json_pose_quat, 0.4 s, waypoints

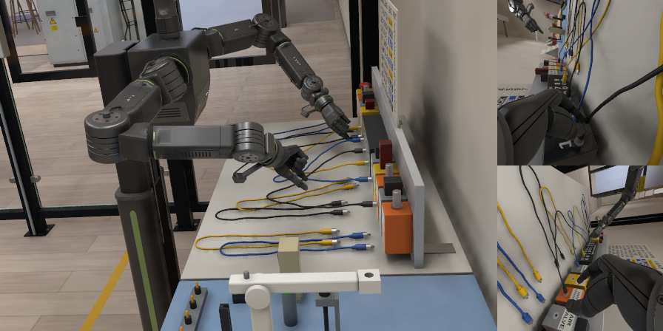R 419 -402 171, 64 2 -76, 0 100 3, 20, tips 13 17 105, 13 62 106, 5 37 62, -8 34 55, -18 32 50. L 541 182 63, 64 -1 -77, -2 100 -3, 0, tips 14 -33 105, 15 -47 106, 6 -37 60, -8 -34 53, -18 -33 48. Base. Camera 476 -1630 721, -13 92 -38, 99 10 -10
{"right": {"position": [0.419, -0.402, 0.171], "rotation": [0.343, 0.007, 0.939, 0.015], "gripper": 0.020, "thumb": [0.013, 0.017, 0.105], "index": [0.013, 0.062, 0.106], "middle": [0.005, 0.037, 0.062], "ring": [-0.008, 0.034, 0.055], "little": [-0.018, 0.032, 0.050]}, "left": {"position": [0.541, 0.182, 0.063], "rotation": [0.341, -0.013, 0.940, -0.012], "gripper": 0.000, "thumb": [0.014, -0.033, 0.105], "index": [0.015, -0.047, 0.106], "middle": [0.006, -0.037, 0.060], "ring": [-0.008, -0.034, 0.053], "little": [-0.018, -0.033, 0.048]}, "base": [0.000, 0.000, 0.000]}

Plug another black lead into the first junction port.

{"right": {"position": [0.418, -0.403, 0.171], "thumb": [0.012, 0.016, 0.104]}, "left": {"position": [0.545, 0.178, 0.066], "rotation": [0.341, -0.165, 0.925, 0.042], "thumb": [0.013, -0.044, 0.102], "index": [0.015, -0.039, 0.103], "middle": [0.006, -0.037, 0.056], "ring": [-0.008, -0.034, 0.051], "little": [-0.018, -0.033, 0.046]}}
